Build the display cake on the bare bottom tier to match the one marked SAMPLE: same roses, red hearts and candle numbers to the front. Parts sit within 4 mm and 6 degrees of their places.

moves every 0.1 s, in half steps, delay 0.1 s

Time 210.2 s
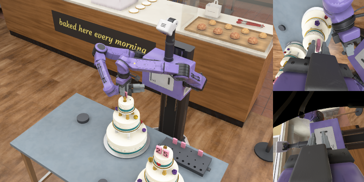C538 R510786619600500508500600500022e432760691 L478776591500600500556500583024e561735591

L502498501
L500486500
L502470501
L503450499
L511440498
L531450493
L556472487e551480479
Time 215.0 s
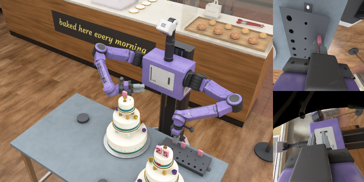C538 R510786619600500508500600500022e432760691 L563860570500600500556500583011e642778572

L500486500
L500468500
L500440500
L497416501
L483402504
L465398508e475462486
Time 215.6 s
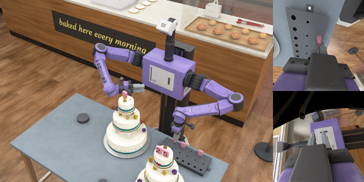C538 R510786619600500508500600500022e432760691 L563849570500600499556501583011e645777574

L442398512
L426398514
L419398516502500501500
L417398515
L419398516
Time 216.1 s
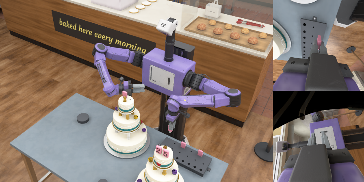C538 R510786619600500508500600500022e432760691 L551830572501600499556500583011e634765569

L419398516
L416398517e421430506
L416398517e421434510
L416398517e421438517
L419400516e420440523
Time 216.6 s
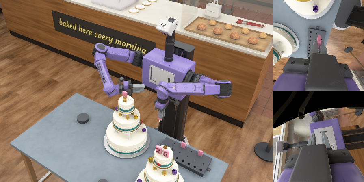C538 R510786619600500508500600500022e432760691 L532805576500600500556500583011e613745570

L419400516e421444527
L419398516e419448531
L419400516e417452537
L417400515e415458542
L417400515e413462548
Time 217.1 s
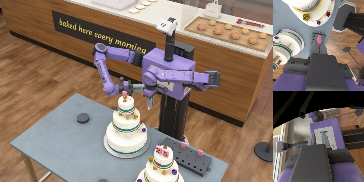C538 R510786619600500508500600500022e432760691 L516785579500600500556500583011e599735575

L417400515e410468551
L417404515e404474555
L417410515e400484558
L425426512
L438444510
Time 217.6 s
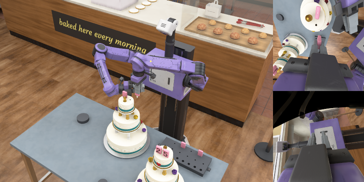C538 R510786619600500508500600500022e432760691 L496762582500600500556500583011e575729589

L461474506
L480498501
L493508497
hold
hold
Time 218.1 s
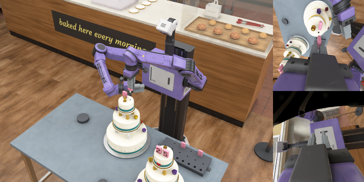C538 R510786619600500508500600500022e432760691 L489758584500600500556500583011e568729593

hold
hold
L502500501
hold
hold
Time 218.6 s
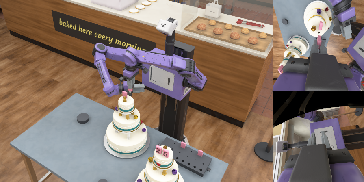C538 R510786619600500508500600500022e432760691 L489758583500600500556500583011e568729593

hold
L500512500
L502526501
L502546501
L504558500
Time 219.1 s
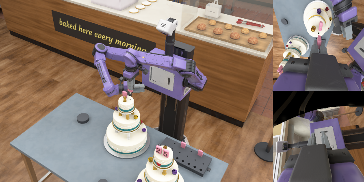C538 R510786619600500508500600500022e432760691 L489761584500600500556500583011e569729592

L503556499
L502546501
L502536501
L500534500e505512482
L500532500
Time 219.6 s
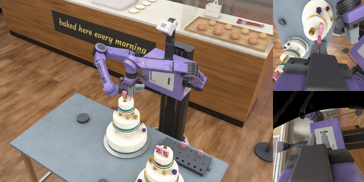C538 R510786619600500508500600500022e432760691 L489772584500600500556500583011e572731587

L500528500
L500520500
hold
L500502500
hold
